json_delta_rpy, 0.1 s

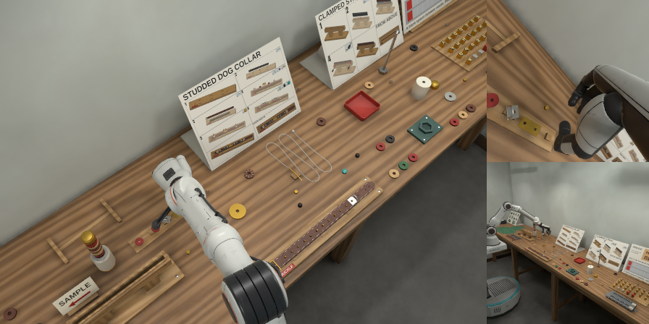R 767 -208 88, 6 -29 -95, 99 -6 8, 20, tips 24 38 155, 24 96 156, 9 62 105, -14 57 94, -30 55 84. Base. Camera 113 120 1361, 39 -36 -85, -68 -73 0

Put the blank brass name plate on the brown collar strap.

{"arm": {"position": {"x": -7.7, "y": 6.8, "z": -5.6}, "rotation": {"roll": -0.5, "pitch": -0.2, "yaw": -0.3}}}
